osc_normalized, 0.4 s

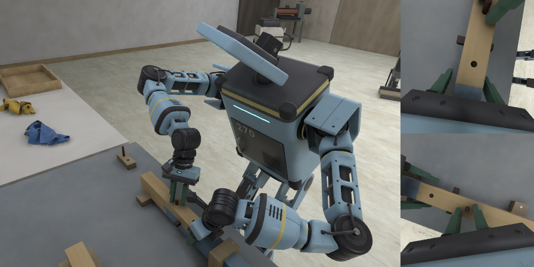R 495 14 100, 27 15 -95, 52 -85 1, 27. L 501 134 48, 0 -42 -91, -100 0 0, 67. Base. Camera 884 564 742, -57 -65 -50, -77 64 4

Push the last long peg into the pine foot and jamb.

[-0.002, 0.000, 0.068, 0.000, 0.000, 0.000, 0.48, 0.002, 0.000, 0.077, 0.000, 0.000, 0.000, -0.27, 0.000, 0.000, 0.000]
